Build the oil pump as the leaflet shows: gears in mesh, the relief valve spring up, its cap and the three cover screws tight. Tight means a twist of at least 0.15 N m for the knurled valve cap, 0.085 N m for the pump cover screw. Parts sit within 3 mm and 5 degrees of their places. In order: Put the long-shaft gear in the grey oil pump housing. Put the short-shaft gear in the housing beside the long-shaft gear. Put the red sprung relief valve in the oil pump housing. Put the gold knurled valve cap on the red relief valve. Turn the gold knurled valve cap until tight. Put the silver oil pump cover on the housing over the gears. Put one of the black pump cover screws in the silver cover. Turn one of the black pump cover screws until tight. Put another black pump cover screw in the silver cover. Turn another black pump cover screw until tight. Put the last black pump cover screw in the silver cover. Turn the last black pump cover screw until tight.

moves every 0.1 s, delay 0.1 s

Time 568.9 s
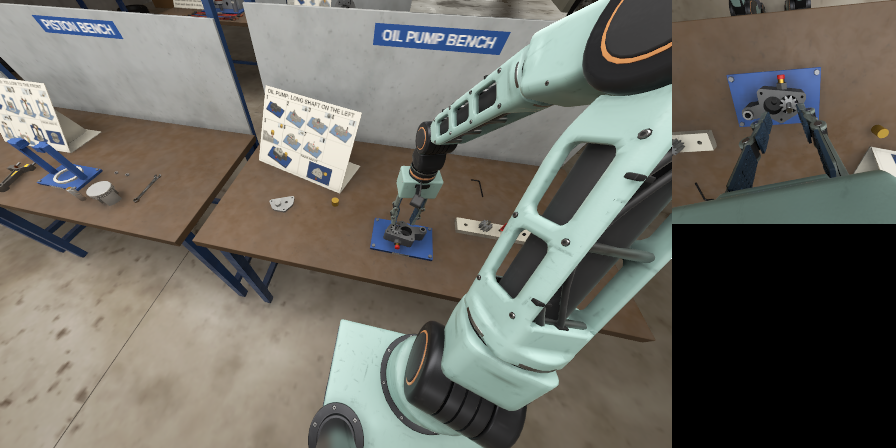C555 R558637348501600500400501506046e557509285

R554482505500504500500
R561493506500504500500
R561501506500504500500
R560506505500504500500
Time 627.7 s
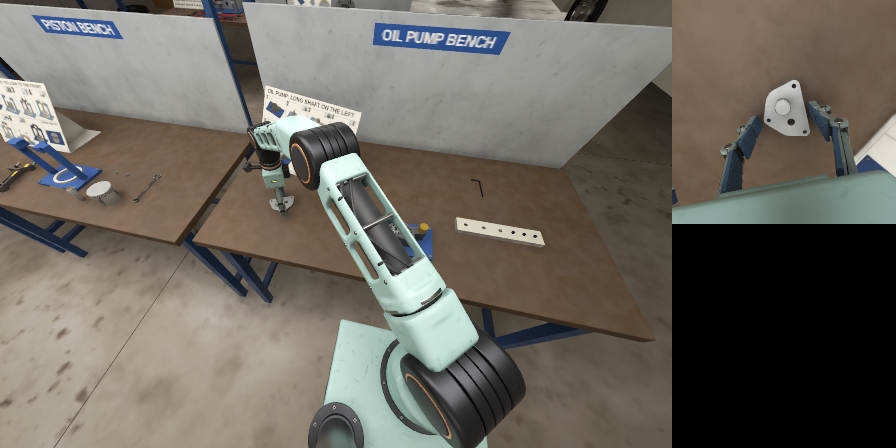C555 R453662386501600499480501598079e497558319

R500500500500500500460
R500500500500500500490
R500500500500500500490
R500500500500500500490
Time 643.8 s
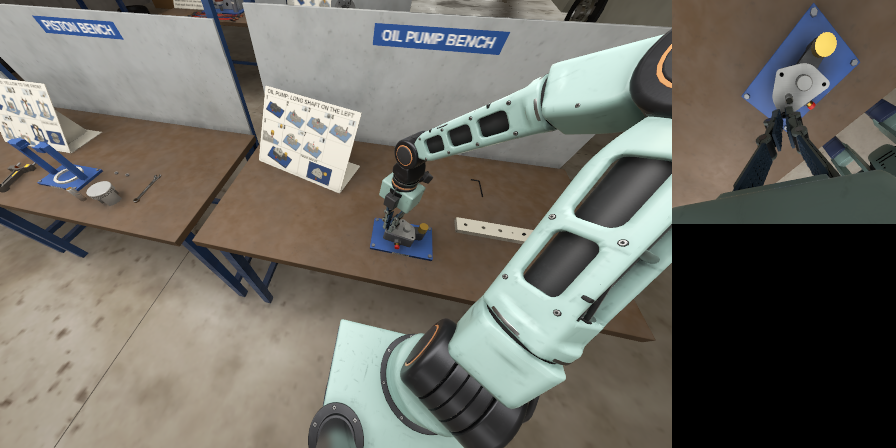C555 R546646346500600500561500421008e576518289

R499502500500555500500
R499501500500555500500
R499501501500556500500
R499501501500555500500
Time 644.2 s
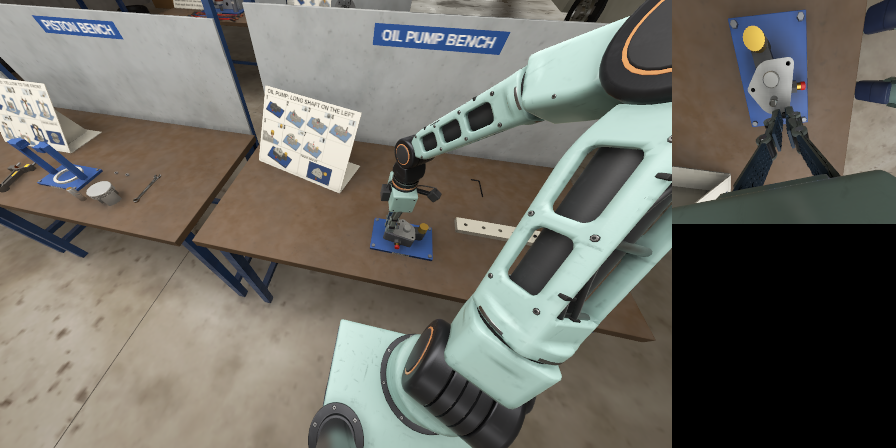C555 R546646346501600500483500401008e567513289

R499501501500556499500
R499501501500555499500
R499501501500555500500
R499501501501555500500e488498501
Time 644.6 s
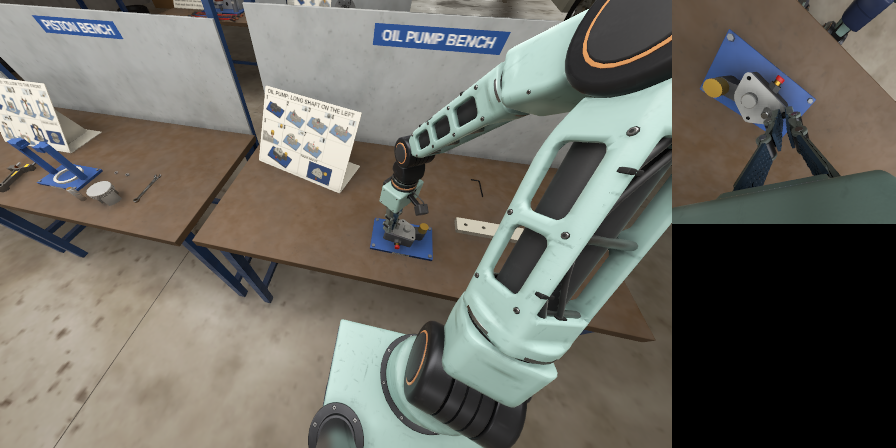C555 R546646346501600499416500445008e559511289

R499501501501556499500
R500501501500555500500
R500501502500555500500
R500501501501556500500
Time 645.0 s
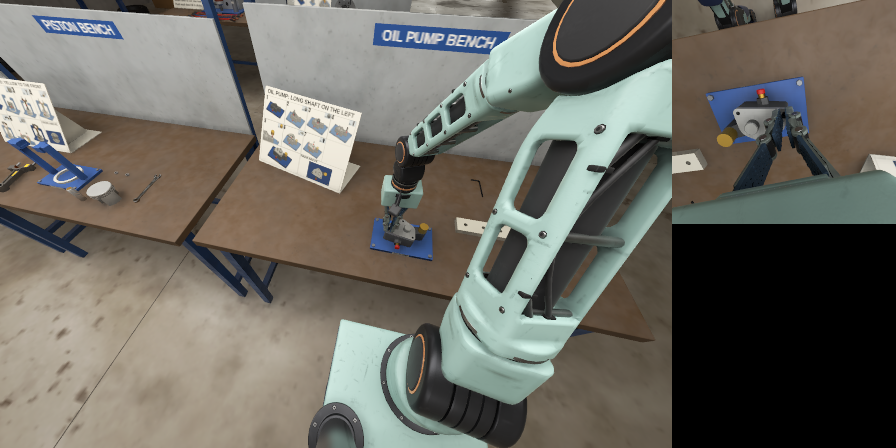C555 R546646346500600499403501525008e553510290

R500501501501555499500
R500501501500555499500
R500501501500555499500
R500501501501556499500
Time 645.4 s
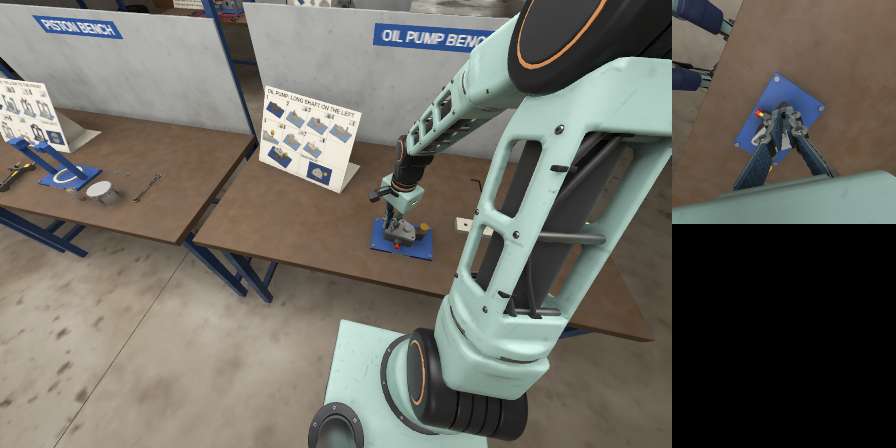C555 R546646346500600499452501588008e546509290

R501501501501553500500
R501501501501542500500
R501501501500530499500
R501501501500516499500
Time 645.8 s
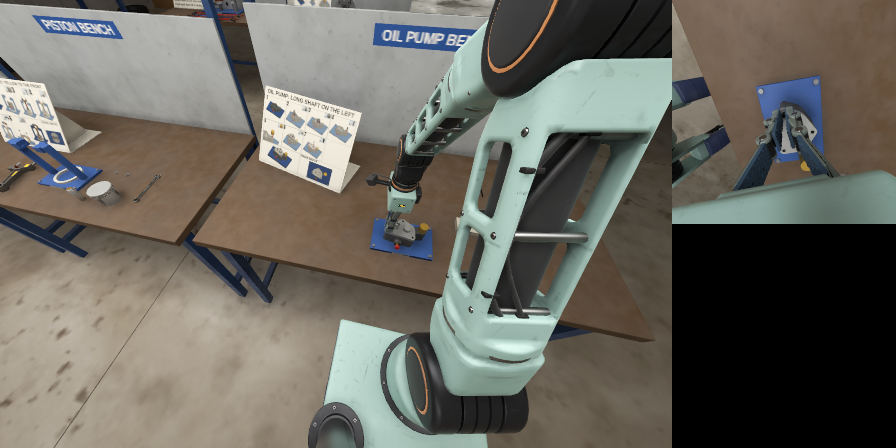C555 R546646346500600500520500598008e541509290

hold
hold
R501501501500501500514
R501501501500501500506
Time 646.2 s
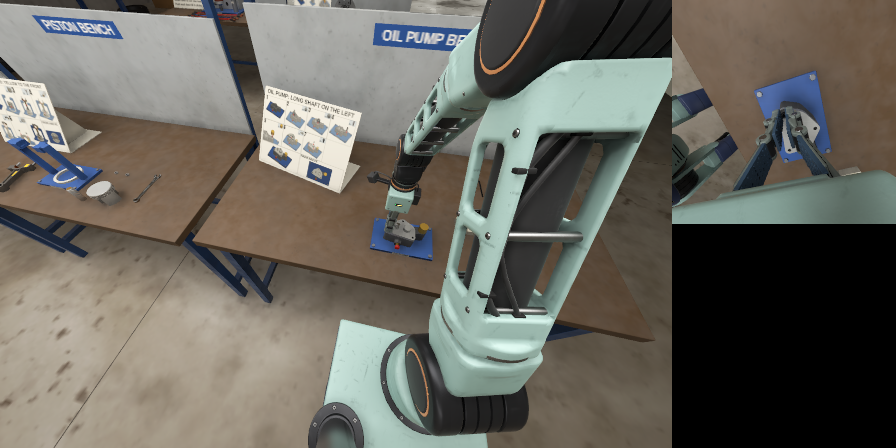C555 R546646346501600499528500596008e539509290

R500501500500500500500
hold
R500499500501499500500
R500495500500492500500
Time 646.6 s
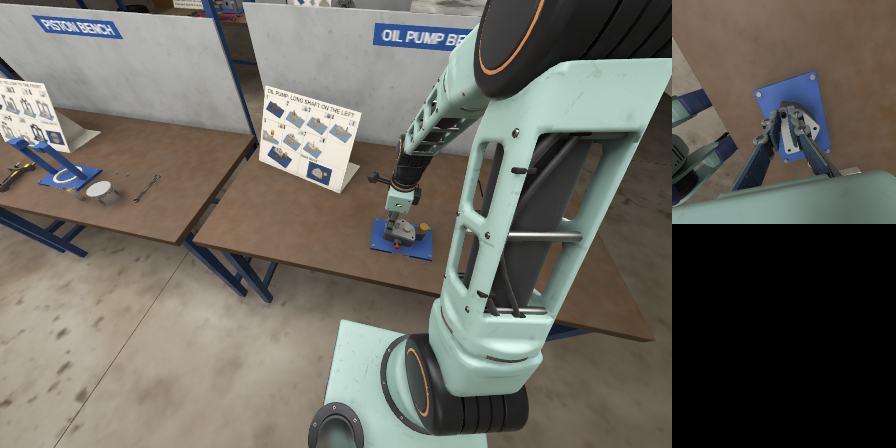C555 R546646346501600500528500596014e539509290

R499492500500481500500
R499493500500464500500
R499496499500450500500
R500498500499443500500
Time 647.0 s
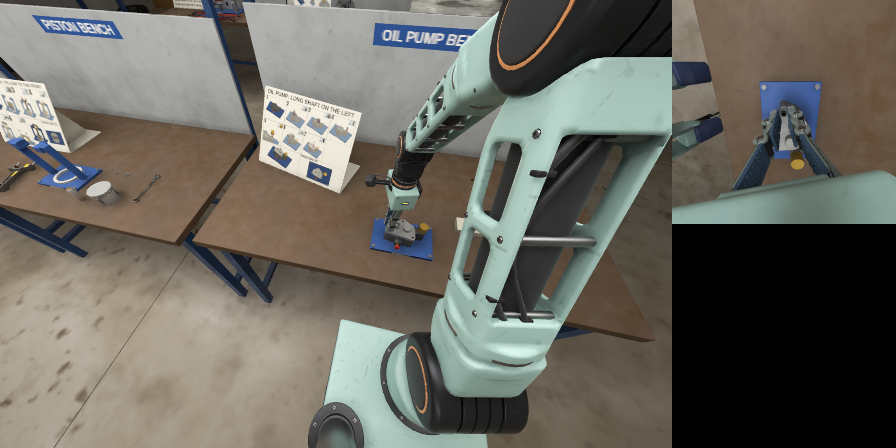C555 R546644346501600500488500599014e541508288

R500499500499441501500
R500500500499442501500e518502500
R500501500500442500500
R500500500500442500500
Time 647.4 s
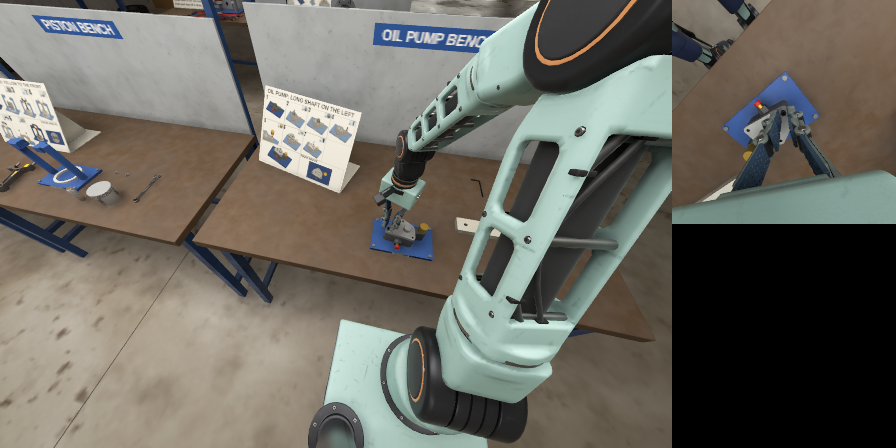C555 R546643346501600499415501553014e547508288

R500500500500442501500
R500500500499443501500
R500500500499443500500
R500500500500442500500
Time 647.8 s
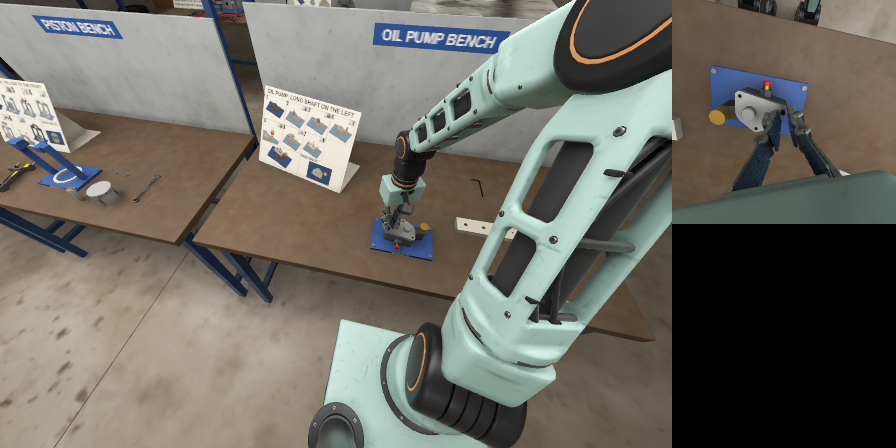C555 R546643346501600499405500469014e554509287

R500500500500442501500
R500500500500442501500
R500501500500442500500e520505501
R500501500500442500500
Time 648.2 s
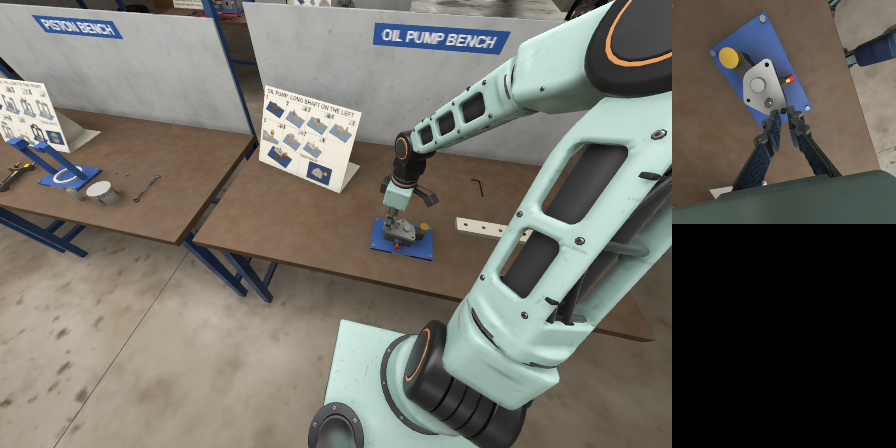C555 R546643346501600499465500406014e560510287

R500500500500443501500
R500500500500442501500
R500500500500442500500
R500500500500442500500
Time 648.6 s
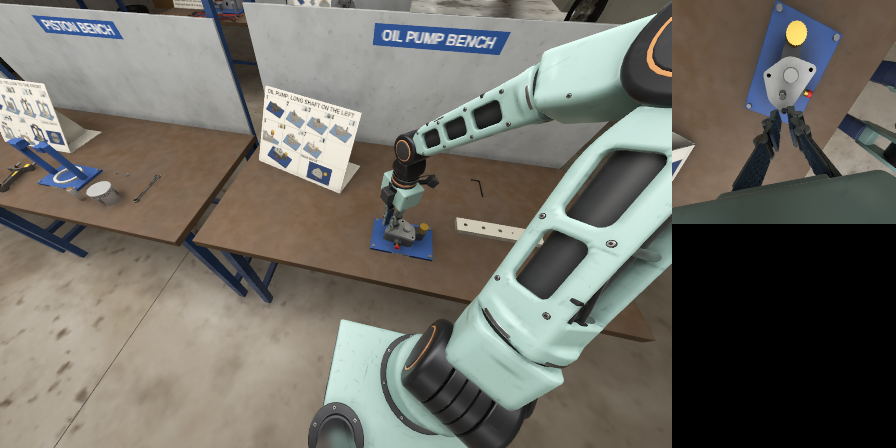C555 R546643346501600500550499413014e570514287

R500500500500442500500
R501500500500442500500
R500501500500445500500
R501506500499456500500
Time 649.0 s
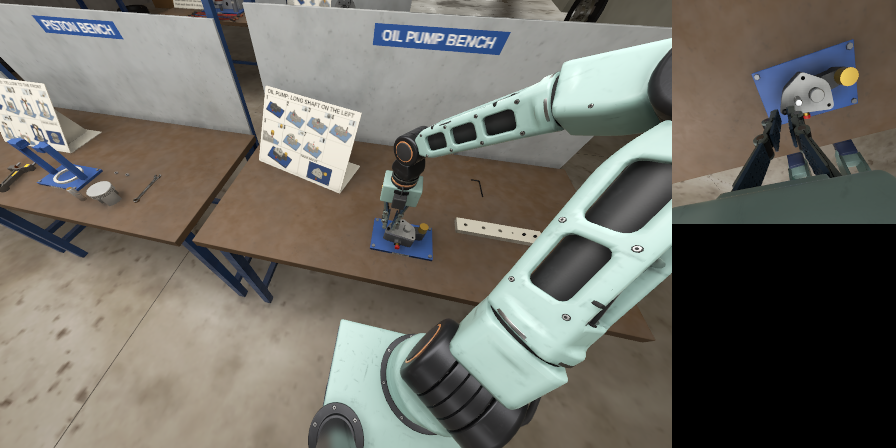C555 R546643346501600500599499483014e579518288

R501509500499471500500
R501507501500484501500
R500504500500493501486
R500501499500497500500
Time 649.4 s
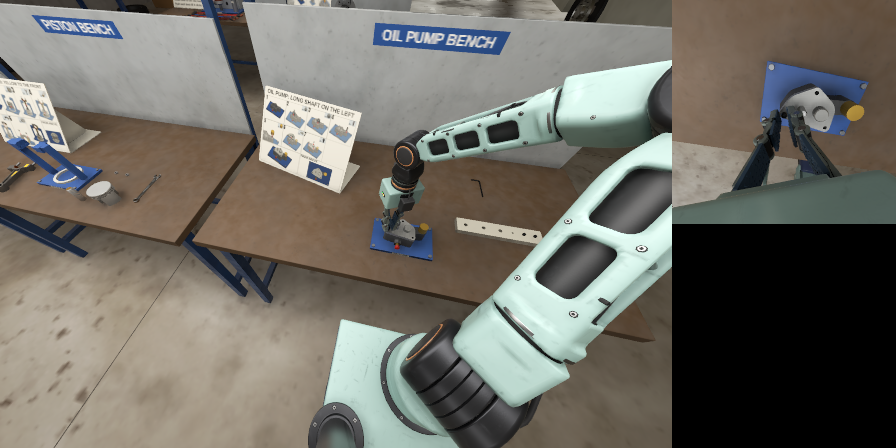C555 R546646346501600499597499522014e585523289

R500500500
hold
hold
hold
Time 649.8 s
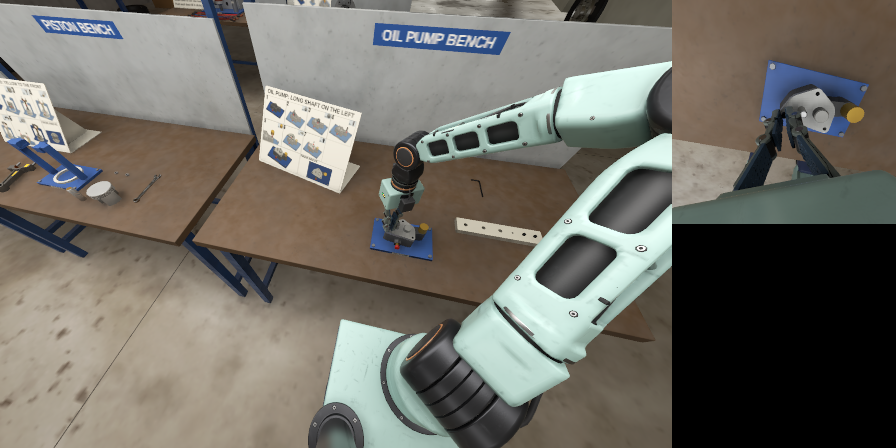C555 R546646346501600499597499524008e585523290

R500500500500502500500
R500500500500512500500
R500500500500523500500
R500500500500539500500e487491499
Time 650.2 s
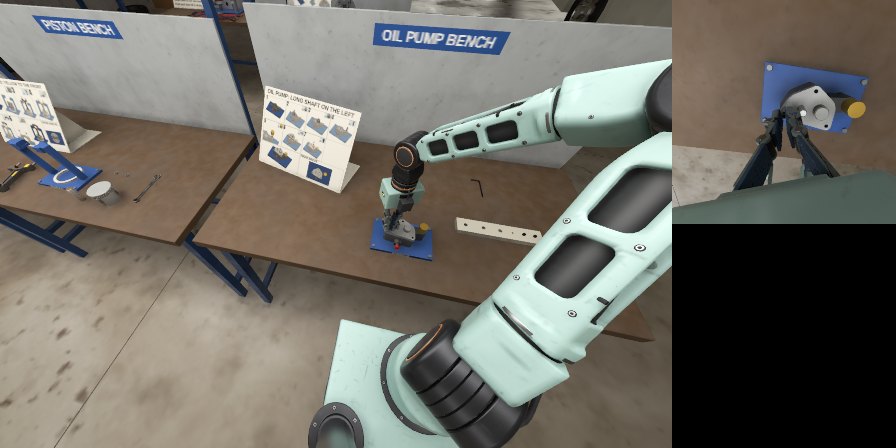C555 R546647346501600499599499512008e585523290

R500500500500552499500
R500500500500556499500
R499500500500557499500
R499500500500558499500
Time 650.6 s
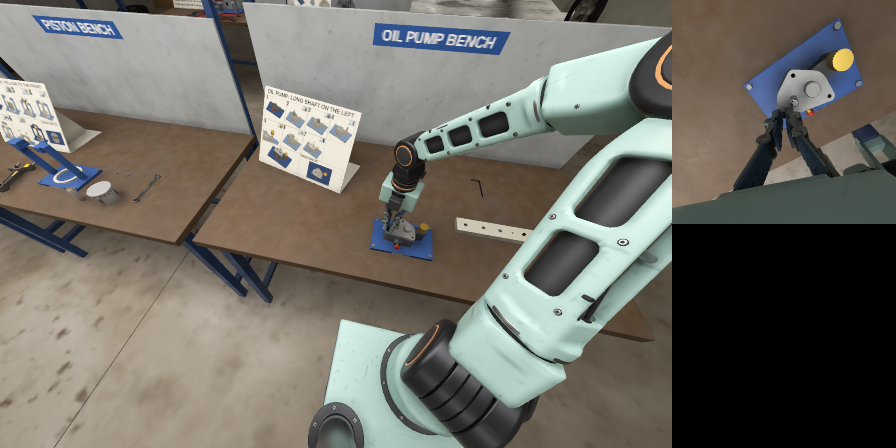C555 R546646346500600499580499440008e577518289

R499500500500558499500
R499500500500557499500
R499500500500558499500
R499500500500557499500
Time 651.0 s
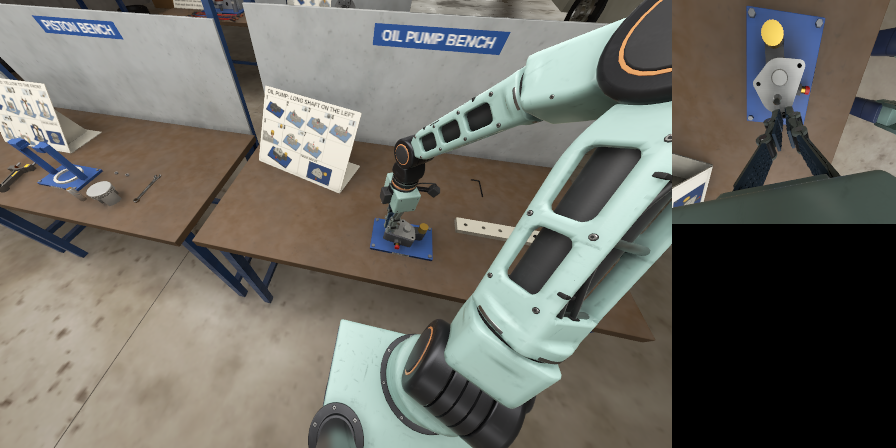C555 R546646346501600499503499400008e567514289

R499500500500557499500
R499500501501558500500e485496500
R499500501501557500500
R499500501500558500500
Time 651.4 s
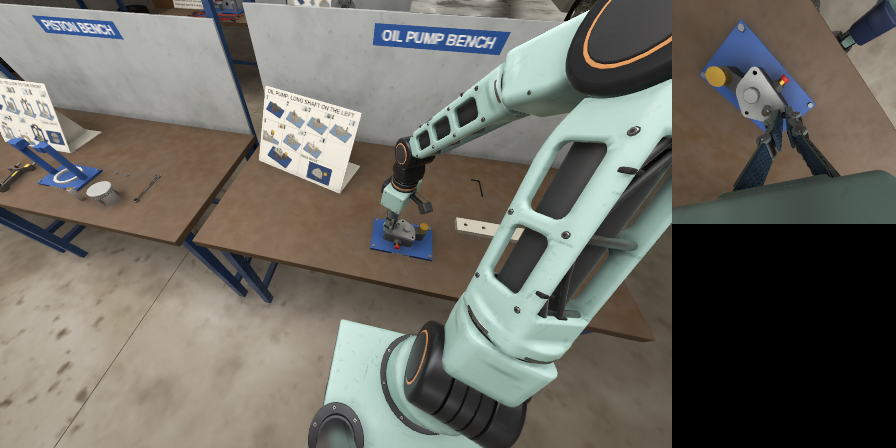C555 R546647346500600500426500433008e559511290

R499500501500558499500
R499500501500557499500
R499500501501557500500
R499500501501558500500
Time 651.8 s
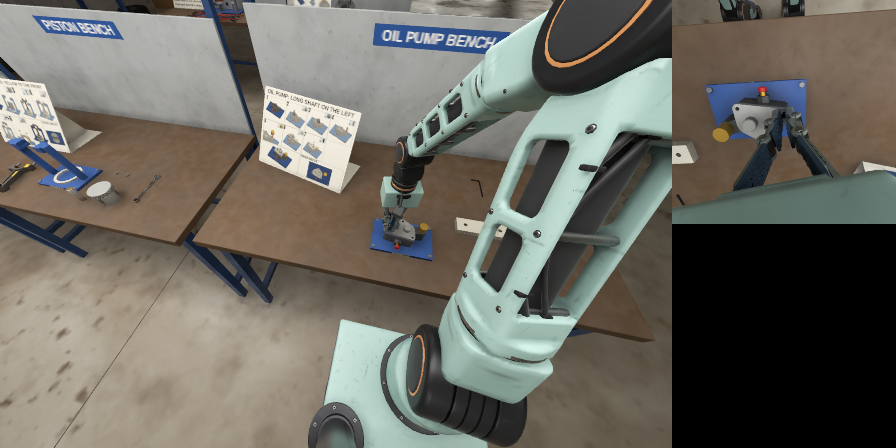C555 R546647346501600499401501515008e552510290

R500500501500557499500
R500500501500558499500
R500500501501557500500
R500500501501558500500
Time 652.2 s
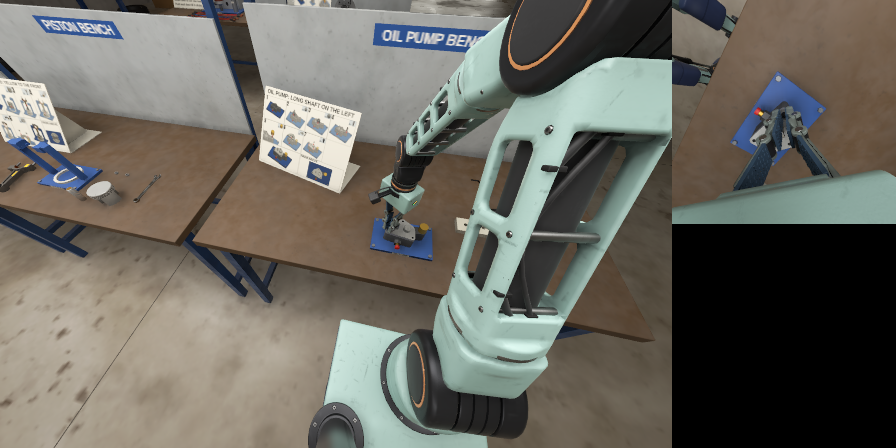C555 R546647346500600499449501586008e545509290

R500500501500556499500e488500500
R500500500500545499500
R500500500500530499500
R500500500500515500500
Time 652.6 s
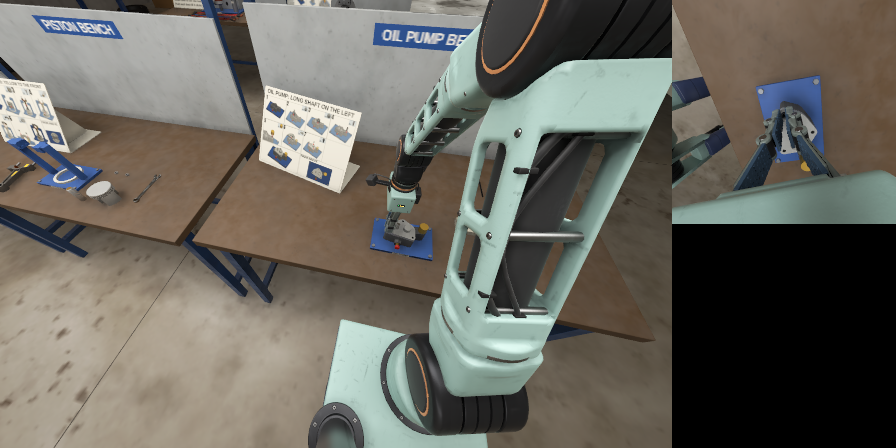C555 R546646346501600500520500598008e540509290

R500500500500505500500
hold
hold
R500500500500500500515
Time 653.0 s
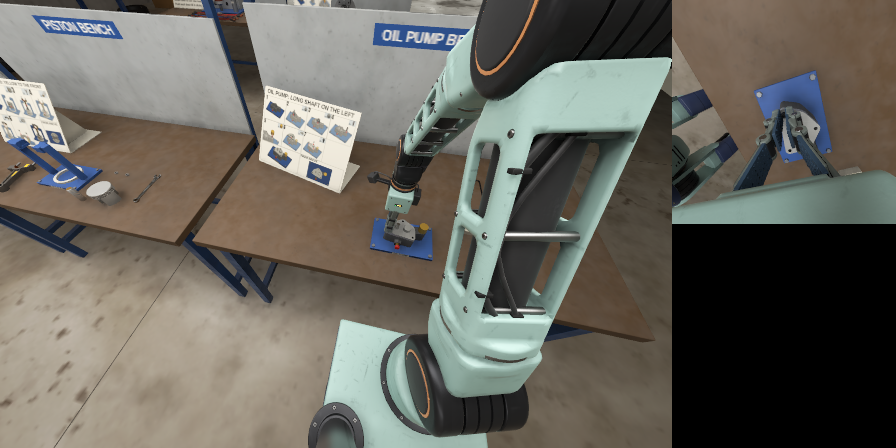C555 R546646346501600499529500596008e539509290

R500500500500500500506
hold
hold
R500499500500498500500
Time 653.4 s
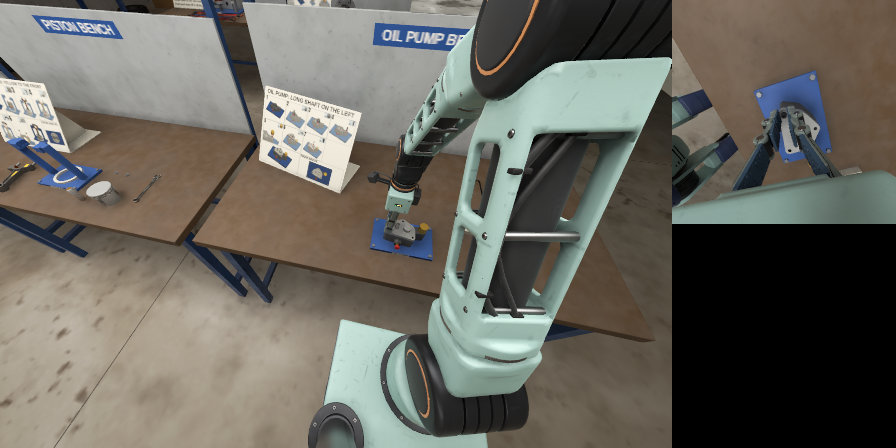C555 R546646346501600499529500596014e539509290

R500495500500491500500
R499491500500481500500
R499492499500465500500
R499496500500450500500
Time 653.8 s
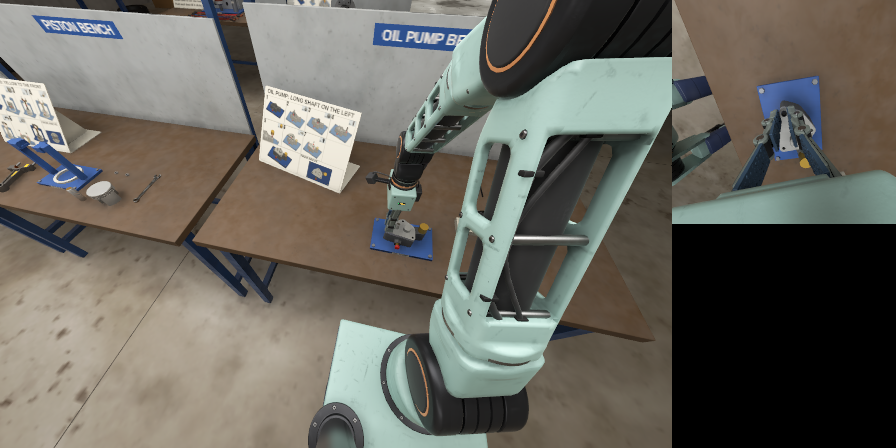C555 R546644346501600500507500600014e539509289

R500499500500443500500
R500500500499442501500
R500500500499442501500
R500500500500442500500
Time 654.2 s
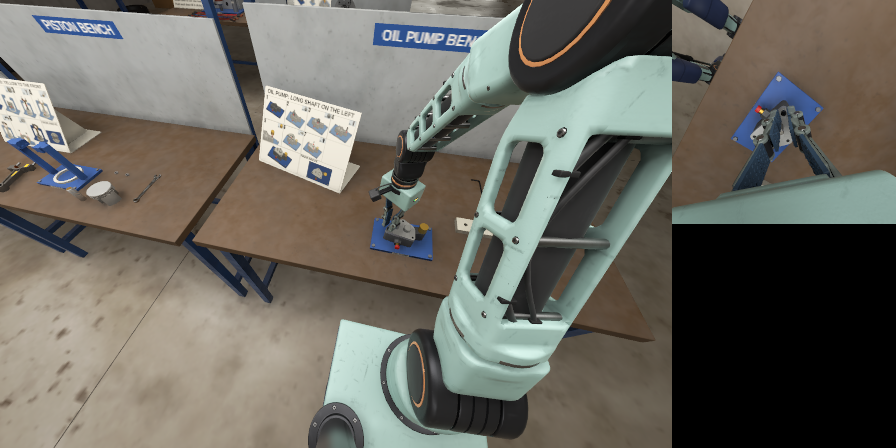C555 R546643346501600499429501571014e545508288

R500500500500442500500
R500500500500443500500
R500500500499442501500
R500500500499442501500
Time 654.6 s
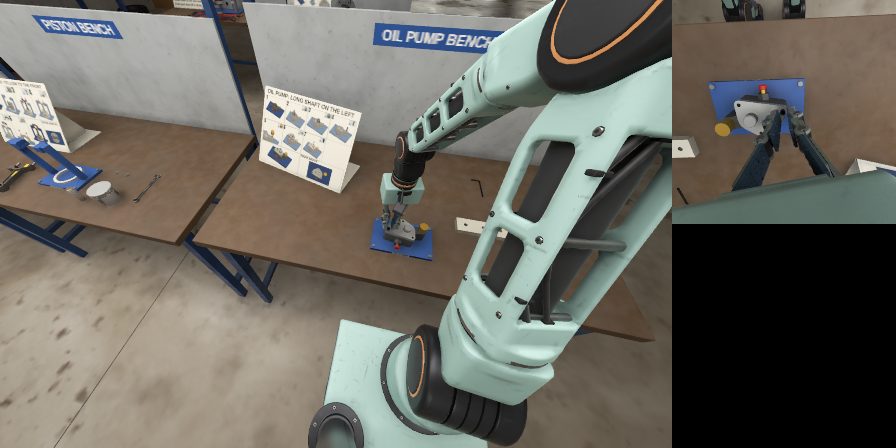C555 R546643346501600500400501501014e550508287

R500500500500443500500
R500501500500442500500e518504500
R500501500500442501500
R501500501500443501500
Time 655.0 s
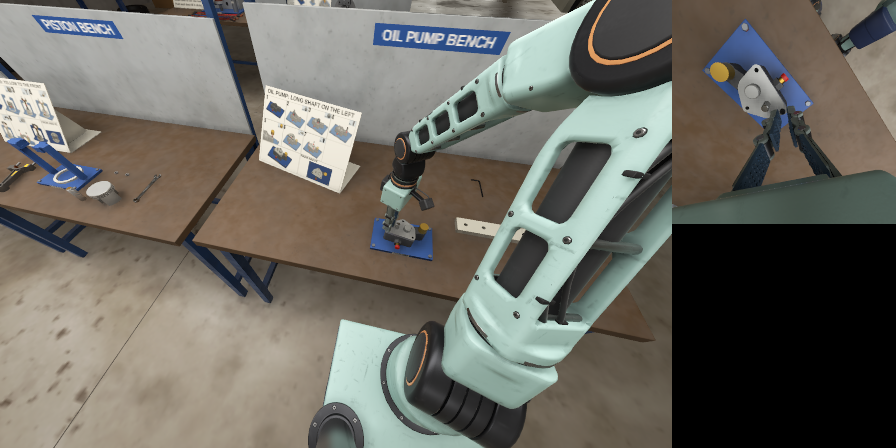C555 R546643346501600499445500416014e557510287

R500500500500442500500
R499500500500441500500
R500500500500443500500
R501500500499442500500
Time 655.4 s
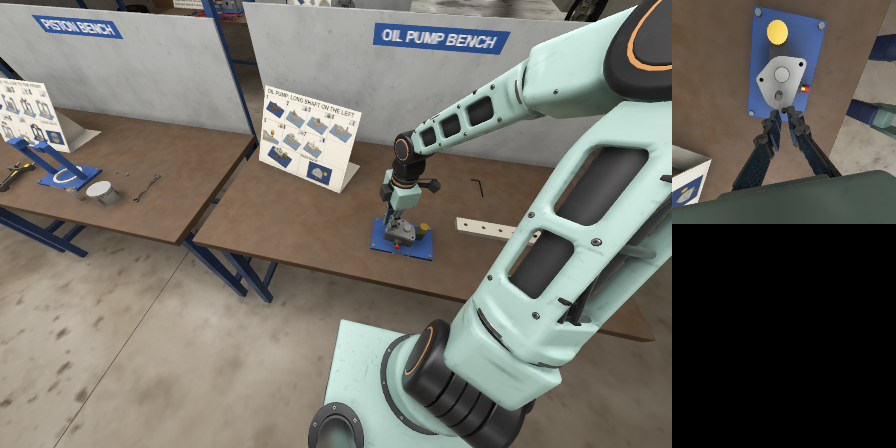C555 R546643346501600500530499405014e565512287

R500501499499442500500
R500501500500442501500
R500500500500442501500
R500501500500445500500
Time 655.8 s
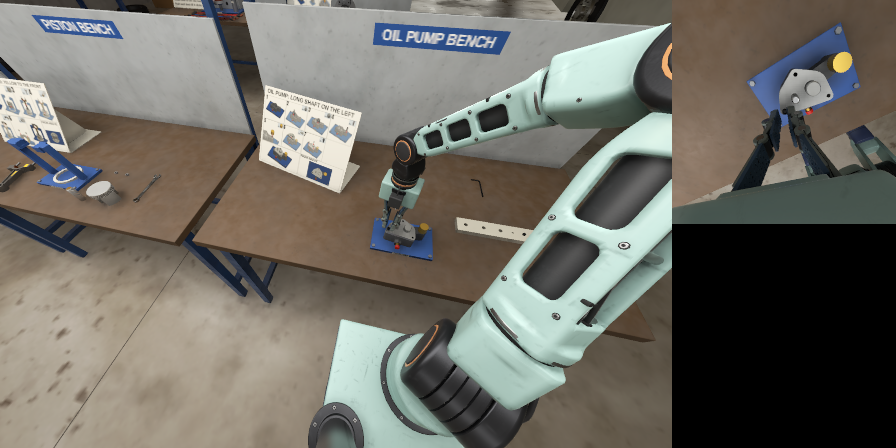C555 R546643346501600500593499463014e574516288

R500506501500457500500
R501510500500471501500
R501508500500484501500
R501503500500493500486
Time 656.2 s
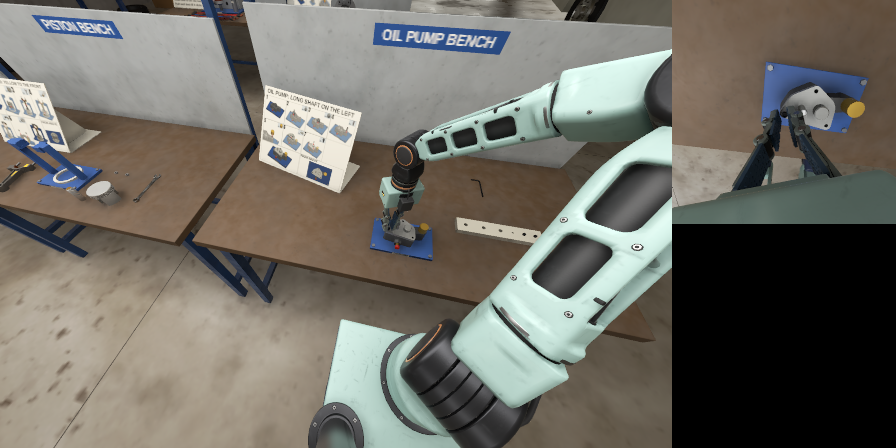C555 R546646346501600500598499520014e582521289

hold
R500500500500499500500
hold
hold
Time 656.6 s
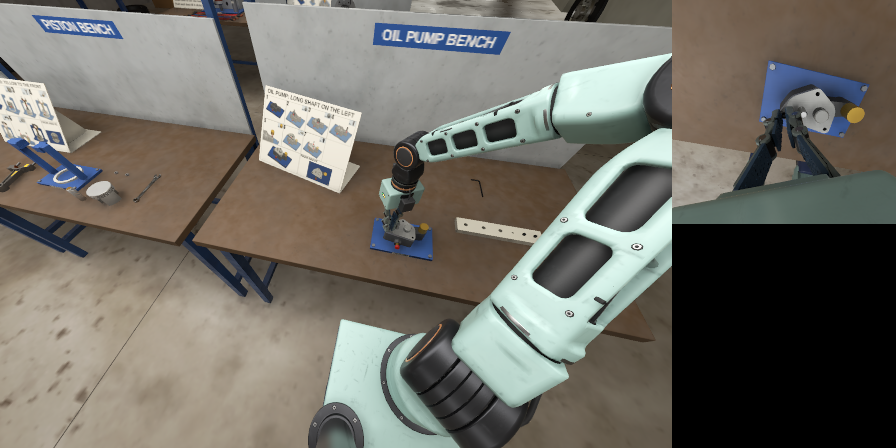C555 R546646346501600500597499524008e583522289

hold
R500501500500502500500
R500501500500511500500
R500501500500523500500
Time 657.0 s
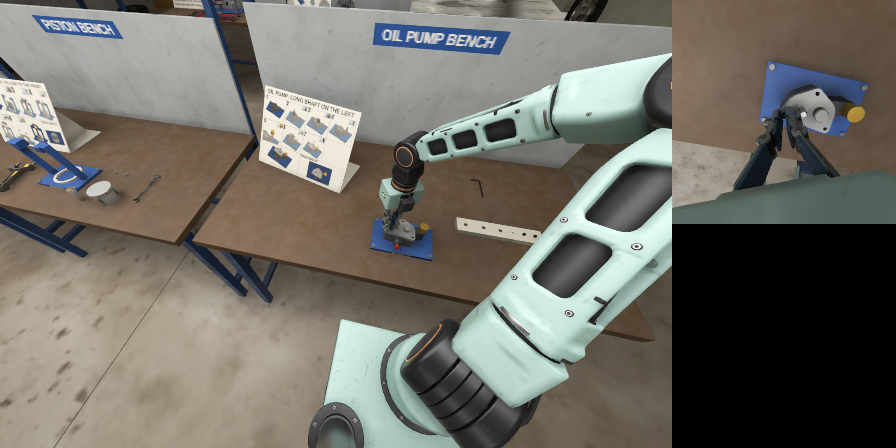C555 R546646347501600500598499521008e583522290

R500501500500539499500e487492500
R500501499500552499500
R500501499500557500500
R499501500500558500500
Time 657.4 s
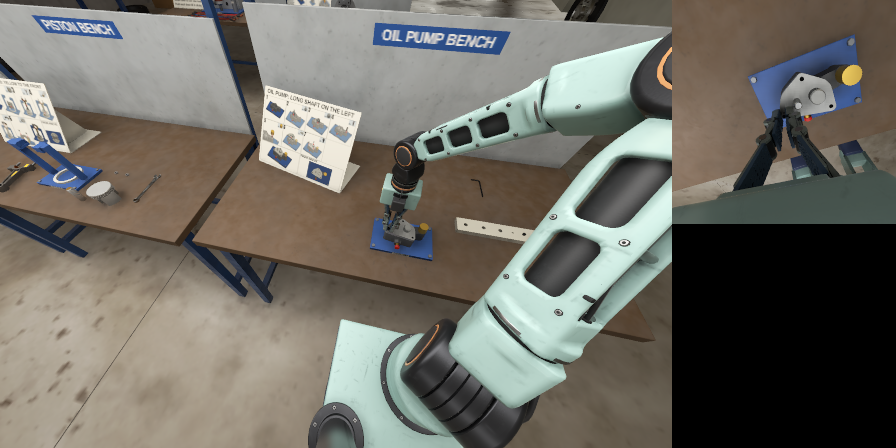C555 R546646346501600500591499458008e577518289

R499501500500558499500
R499501500500557499500
R499501500500557500500
R499501500500558500500
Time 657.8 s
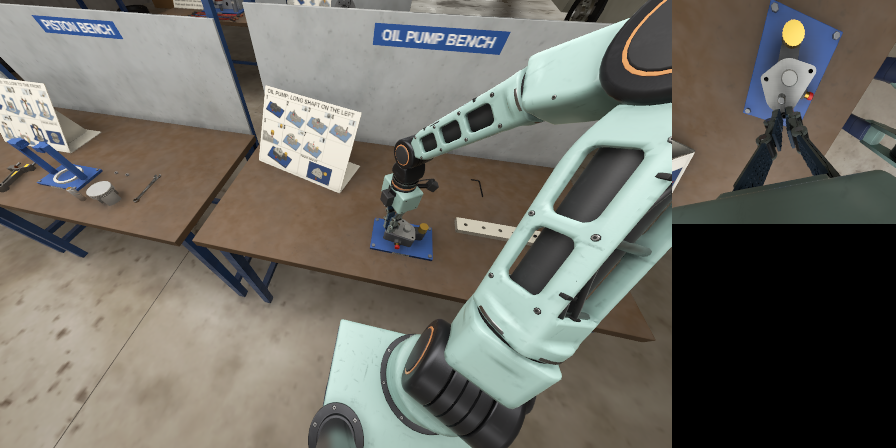C555 R546646346501600500525499403008e567514289

R498501500500557499500
R498501501500557499500
R498501501500558500500
R499501501500557500500
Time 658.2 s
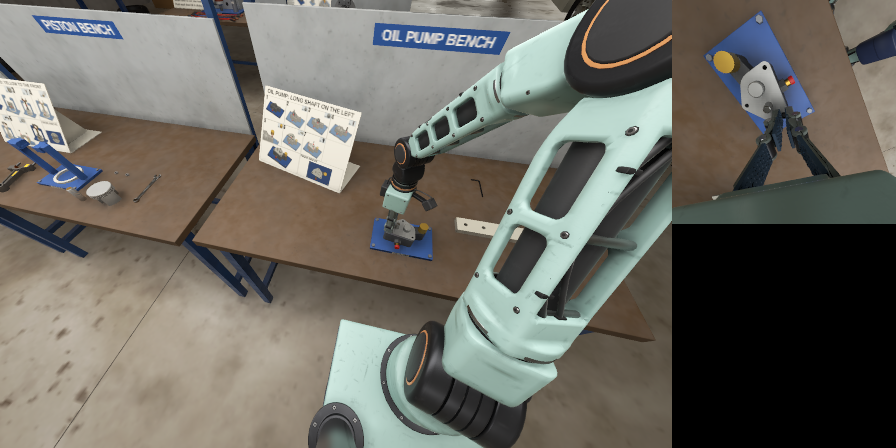C555 R546646346501600499441500419008e559511290

R499501501500557500500
R499501501501558500500
R499501502501558499500
R499501502500557499500
